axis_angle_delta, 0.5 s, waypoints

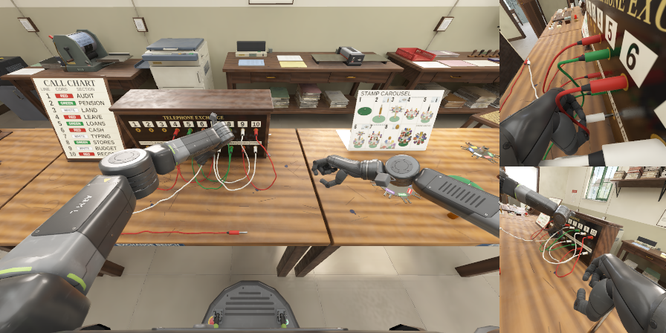R 450 -237 152, 1 53 -85, 77 54 34, 7, tips 17 31 107, 18 63 108, 6 43 74, -10 40 66, -22 39 60. L 643 205 70, 42 1 -91, 23 -97 10, 0, tips 15 -36 107, 19 -51 108, 7 -45 62, -10 -43 56, -22 -42 51. Base. Head 0 46. Camera 83 -2 611, 68 0 -73, 0 -100 0

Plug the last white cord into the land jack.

right position: -0.2 0.0 0.0; rotation: -0.75 -0.67 -0.04 0.1; gripper: 0.7; thumb: 0.0 0.0 0.0; index: 0.0 0.0 0.0; middle: 0.0 0.0 0.0; ring: 0.0 0.0 -0.1; little: 0.0 0.0 0.0
left position: 2.2 -0.2 0.4; rotation: 0.21 -0.97 0.12 4.0; gripper: 0.0; thumb: 0.5 -1.5 -0.8; index: 0.3 1.3 -0.9; middle: 0.0 0.1 0.1; ring: 0.0 0.0 0.0; little: 0.0 0.0 0.0
base: 0.0 0.0 0.0
